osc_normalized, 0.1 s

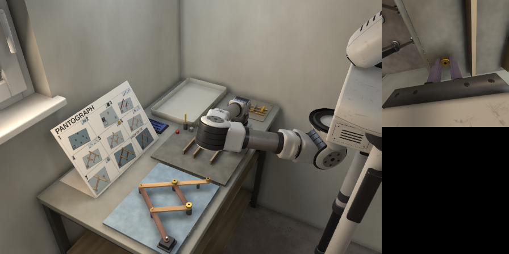R 575 -153 28, 0 0 -100, 100 0 0, 20. Camera 227 890 928, 39 -71 -59, -87 -48 1

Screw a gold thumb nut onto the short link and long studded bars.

[0.000, 0.000, 0.000, 0.000, 0.000, 0.000, 0.78]
